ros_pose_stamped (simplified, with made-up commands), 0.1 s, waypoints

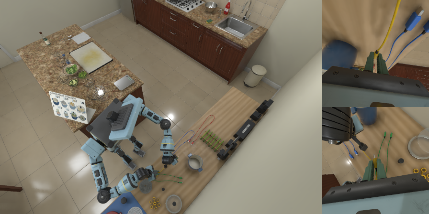R 529 -86 186, 39 45 -81, 77 -64 1, 11. L 586 139 67, 21 51 -84, -93 37 -1, 11. Base. Camera 695 -244 1643, -30 42 -85, 83 55 -2
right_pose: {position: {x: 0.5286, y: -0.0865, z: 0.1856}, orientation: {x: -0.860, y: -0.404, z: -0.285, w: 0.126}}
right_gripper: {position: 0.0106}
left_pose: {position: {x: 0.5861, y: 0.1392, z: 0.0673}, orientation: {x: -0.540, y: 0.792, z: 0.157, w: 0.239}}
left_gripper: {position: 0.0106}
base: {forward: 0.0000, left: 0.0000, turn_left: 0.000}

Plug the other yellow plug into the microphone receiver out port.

right_pose: {position: {x: 0.5304, y: -0.0896, z: 0.2156}, orientation: {x: -0.896, y: -0.316, z: -0.296, w: 0.097}}
right_gripper: {position: 0.0000}
left_pose: {position: {x: 0.5858, y: 0.1419, z: 0.1053}, orientation: {x: -0.443, y: 0.850, z: 0.128, w: 0.256}}
left_gripper: {position: 0.0000}
base: {forward: 0.0001, left: -0.0003, turn_left: 0.001}
